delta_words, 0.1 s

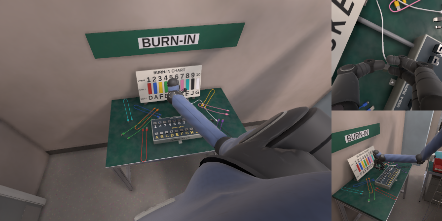R 121 895 769, 28 96 5, 50 -10 -86, 4, tips 0 -15 159, 15 8 158, -15 14 161. Base. Head -35 50. Camera 951, 0 77 64, 100 0 0

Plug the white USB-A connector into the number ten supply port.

R up 2 close 4t500509495i500497498m500490495 B500500500 E501500
